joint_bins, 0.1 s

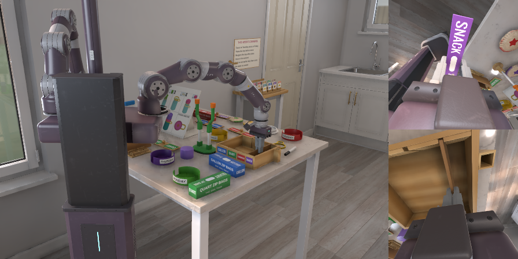R joints 65 70 14 51 -1 45 -19, 280 -670 941, 0 -1 -100, -72 -69 1, 5. L joints 4 15 29 117 -1 19 56, 354 209 1070, -1 1 -100, 86 -51 -1, 33. Torso joints 874. Base. Camera -1260 -354 1555, 95 0 -32, 0 -100 0

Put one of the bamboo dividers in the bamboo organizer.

128 128 128 128 128 128 128 45 128 128 128 128 128 128 128 82 128 128 128 128
